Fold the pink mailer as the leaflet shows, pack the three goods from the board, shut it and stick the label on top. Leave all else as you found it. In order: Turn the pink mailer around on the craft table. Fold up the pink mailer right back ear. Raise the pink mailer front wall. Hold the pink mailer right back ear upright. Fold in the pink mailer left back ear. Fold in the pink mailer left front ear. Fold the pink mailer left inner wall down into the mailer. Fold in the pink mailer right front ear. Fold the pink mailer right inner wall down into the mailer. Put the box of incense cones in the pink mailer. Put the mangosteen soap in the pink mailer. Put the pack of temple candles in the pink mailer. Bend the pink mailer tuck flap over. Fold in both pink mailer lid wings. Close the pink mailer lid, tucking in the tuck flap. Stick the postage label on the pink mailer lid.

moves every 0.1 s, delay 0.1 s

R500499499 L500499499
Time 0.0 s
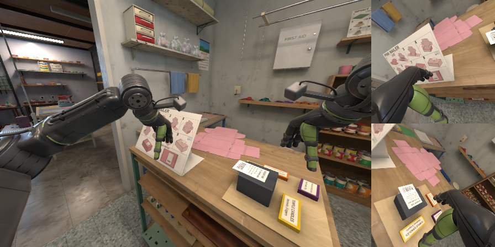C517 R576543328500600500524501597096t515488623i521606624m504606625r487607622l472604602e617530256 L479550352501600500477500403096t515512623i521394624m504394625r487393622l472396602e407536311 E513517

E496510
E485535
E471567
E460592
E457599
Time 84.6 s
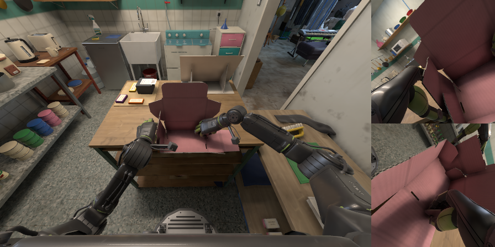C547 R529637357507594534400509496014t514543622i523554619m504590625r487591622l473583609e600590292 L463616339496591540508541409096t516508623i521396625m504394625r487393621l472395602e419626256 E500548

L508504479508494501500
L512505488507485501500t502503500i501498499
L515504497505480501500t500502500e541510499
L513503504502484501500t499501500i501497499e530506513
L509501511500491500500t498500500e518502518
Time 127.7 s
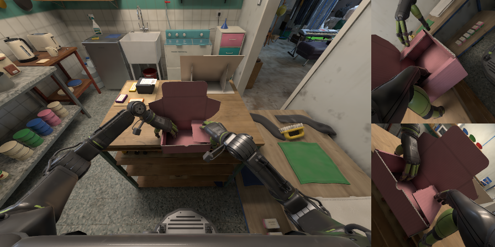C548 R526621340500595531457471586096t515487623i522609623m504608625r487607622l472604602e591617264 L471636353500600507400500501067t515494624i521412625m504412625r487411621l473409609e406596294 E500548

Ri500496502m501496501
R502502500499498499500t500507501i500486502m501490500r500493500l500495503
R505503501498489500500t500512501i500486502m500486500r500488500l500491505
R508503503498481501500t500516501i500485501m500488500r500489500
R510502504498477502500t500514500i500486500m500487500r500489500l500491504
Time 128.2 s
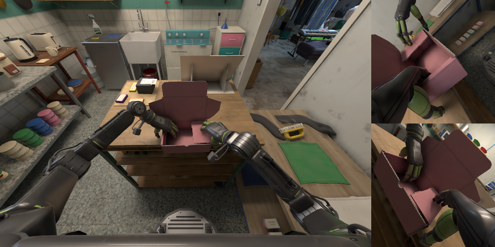C548 R527622340496595530448472581087t515496624i521598625m504600625r487598622l472598606e595615264 L472636353500600507400500501068t515494624i521411625m504412625r487411621l473409609e406596294 E500548

R510502504497476502500t500513500i500486500m500487500r500489500l500491503
R508502505497474502500t500513500i500486500m500488500r500489500l500490502
R506503506497472502500t500513500i500486500m501488500r500489500l500487501
R505503508497471503500t500512500i500487500m501488500r500488500l500488500e505484517
R503503509497470503500m501488500r500488500l500490500e493493522
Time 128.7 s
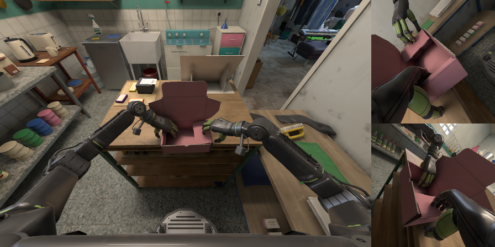C548 R530622342479596520417472548051t515516624i521580625m504585625r487582622l472581610e609600268 L471636353500600507400500501067t515494624i521412625m504412625r487411621l473409609e406596294 E500548

R500503510498472502500t500501500i500495500m500488500r500495500l500496500
R496504510499475501500t500501500i500495500m500494500r500496500l500497500
R493504510500477500500t500502499i500498499m500501500l500499500
R490504509500481499500t500505499i500498500
R490504507501488498500
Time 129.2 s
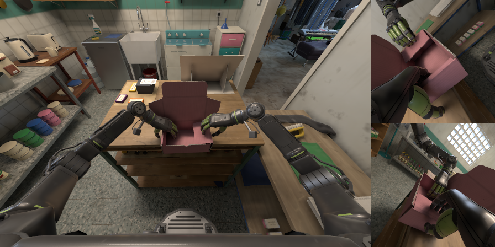C548 R527622347468595506405468505037t515522624i521572625m504576625r487572622l472574609e601598281 L471636353500600507400500501067t515494624i521412625m504412625r487411621l473409609e406596294 E500548

R493504505503495498500m500501500
R495507504505500496500t500504500i499496500m500498500r500498499l500498500 Li499493499
R495509503507502495500
R495510503507502495500
R496511504507502496500t500506499m500499500
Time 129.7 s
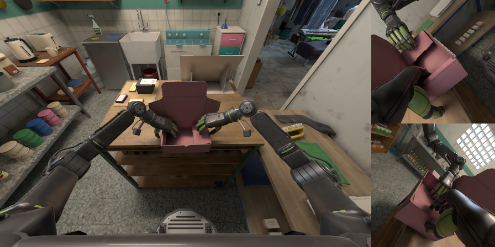C548 R524624349474596512403474497036t516523624i521571625m504576625r488570621l472572609e597598286 L471637353499600507400499501067t515494624i521412625m504412625r487411621l473409609e406596294 E500548

R497512505507502496500i500499500 Li500492500
R498512505506501497500t499507499
R499511506505501497500
R500511505505501497500t499508498i500498499m500499500
R501511505505501497500t499510498i500496499m500498500l500498500
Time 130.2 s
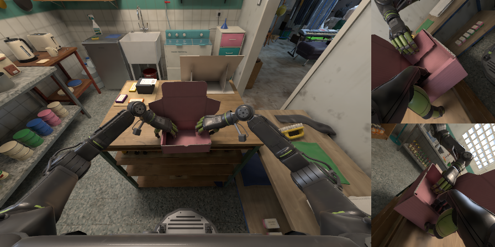C548 R524629352480595522402480496036t516523624i521572625m504576625r488570621l472572609e597599285 L471637353499600507400499501067t515494624i521412625m504412625r487411621l473409609e406596294 E500548

R502510504504501497500t499511498i500495499
R502510504503501496500i500494500m500498500 Li500492500
R502509504502501495500t500509498i500494499m500498499 Li500492501
R502508503502500495500t501509498i500493499m500497500l501499500
R503507503502500495500t501510498i500493499m500497500r500499500l501498500
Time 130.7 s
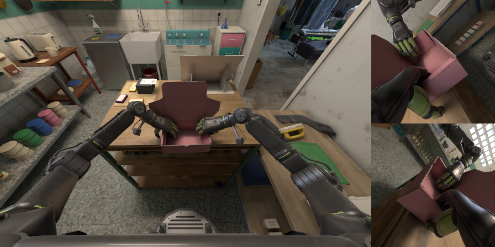C548 R526633354488595529401489497025t515530623i521568625m504573624r488570621l472570609e597600284 L471636353500600507400499501067t515494624i521412626m504412625r487411621l473409609e406596294 E500548

R503506502501500496500t500508499i500494499
Rt499503500i500495499m500499500l500499500
Rt499499500i500496499m500501500
Rt499497501i500497500m500502501r500501501
Rt500501500i499494499m500501500 Li501493499
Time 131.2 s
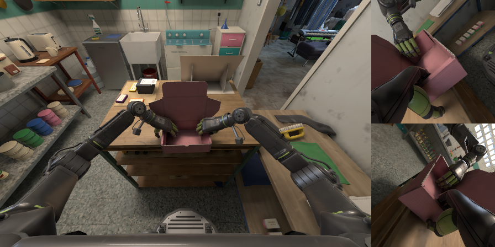C548 R526633355491595531400492496025t515530623i521569625m504571625r488569621l473568609e598599285 L472636354500600507400500501068t515494624i521411626m504412625r487411621l473409609e406596294 E500548

R503505500500501498500t501516495i499487497m500497499r500498500
R503506499t502519494i499487497r500497499
R503505500500500498500t503520493i500485496m500495498r500496499l500498500
R503505500t503520493i500484496m500495499 Li500494499
Rt503520493i500483496
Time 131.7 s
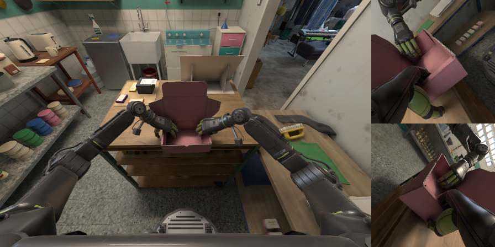C548 R526634354493595531400494496022t515532623i521569625m504569624r487568621l473568609e597599285 L471636354500600507400500501068t515494624i521411626m504412625r487411621l473409609e406596294 E500548

Rt503521492r500498500
R503504500499501501500t503522492i499483496m500496499r500498500
R504504500499501504500t503523491i499482495m500495499r500497500
R504504500499500505500t503524490 Li499494500
R505504500499500506500t504526489i500479494m500493498r500496499l500498500
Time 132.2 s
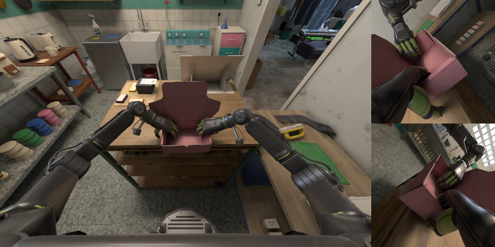C548 R527634354489594531401489496021t514533623i521569625m504569625r487567622l473567609e598600284 L472637353500600507400500501068t515494624i521411625m504412625r487411621l473409609e406596294 E500548

R505503500499500507500
R505502500499500507500t505527488i499478493m501491497r501494498
R505502500500501506500t505528488i499477493m501491497l500497499 Li500495500
R503501500500501505500t505528488i499479493l500496499
R502501500
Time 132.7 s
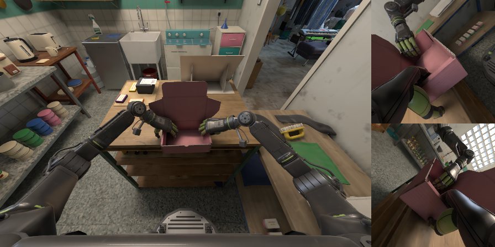C548 R528634354478593530402478496013t514537622i521564625m504565624r488566621l472566610e599602281 L472637353500600507400500501068t515494624i521412625m504412625r487411621l473409609e406596294 E500548

Rt505528486i498482493m500494498r500496499
R499500499t505527486m500495499r500496499l501495499
Rt505528486i499484494
Rt506530485i500483494m500495499r500496499 Li499493501
Rt506531483i500482493m500494498
R499500499502501502500t506529485i499484493m500495498
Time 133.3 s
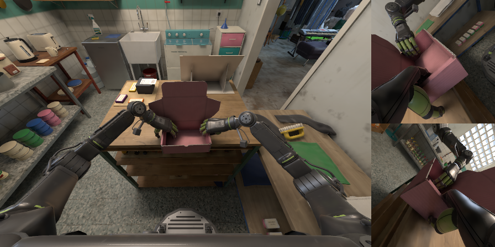C548 R528635354476592530403477496004t514540622i521558624m505561623r488562620l472565609e599602280 L471637353500600507400500501067t515494624i521413625m504412625r487411621l473409609e406596294 E500548

R499498499509503504500t505524489i498487495m500497499
R499495498517506506500t504520492i498489496m500498500r500497499l501496499
R499493498520507508500t504517493i499491497m500499500
R500492500520507508500t503516494i500494498r500498499 Li499492499
R500494501516505506500t503516494i500496498m500501500l500496499
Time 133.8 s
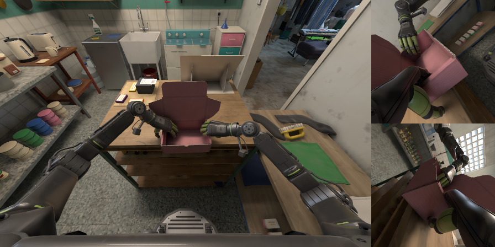C548 R528634354473581552405470497006t516537623i521556624m504560624r487563621l473567609e601606271 L472636353500600507400500501067t515494624i521412626m504412625r487411621l473409609e406596294 E500548

R500498501510504505500t501516494i500498499
R499502500506502504500t500516494i500499499m500502500r500498499
R499503500t499515494i499500500m500499499l499495499
R499503499t499515495m500499500 Li501495499
Li501495499
